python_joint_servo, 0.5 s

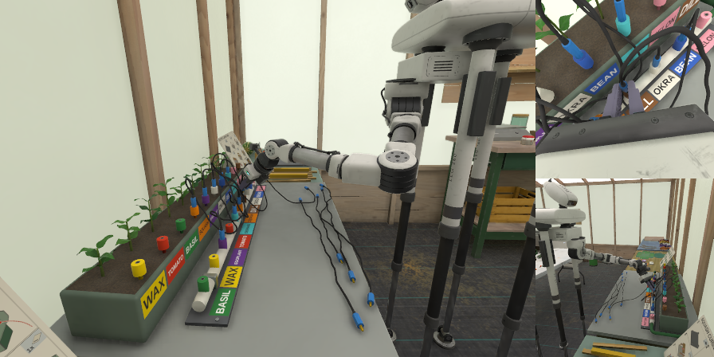R joints -74 69 92 112 -67 -50 -4, 806 31 105, 59 -41 -69, -56 -83 0, 13. Torso joints 684. Base. Camera 630 975 413, 9 -96 -28, -100 -8 -2
arm.servo_j([-1.289, 1.208, 1.604, 1.952, -1.174, -0.871, -0.069])
arm.gripper.move(0.013)
torso.move(0.684)
base.move(0.000, 0.000, 0.000)

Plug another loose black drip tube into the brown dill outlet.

arm.servo_j([-1.294, 1.196, 1.616, 1.951, -1.162, -0.864, -0.064])
arm.gripper.move(0.000)
